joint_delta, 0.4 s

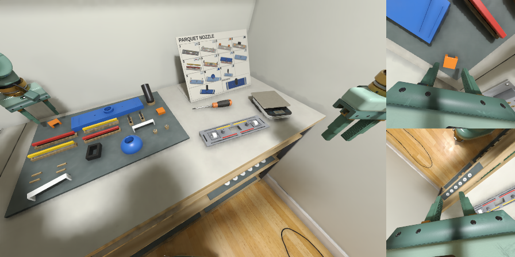R joints 145 72 -113 116 148 -122 85, 452 -360 154, -1 -1 -100, 0 100 -1, 40. L joints 119 59 -112 46 127 -96 73, 597 613 60, 8 11 -99, -84 54 -1, 54. Torso joints 173. Base. Head 2 47. Camera 225 3 404, 69 3 -73, 4 -100 0

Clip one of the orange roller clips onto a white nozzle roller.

R506500500500506495504500 L493494468498509539485500 T497 B500500500
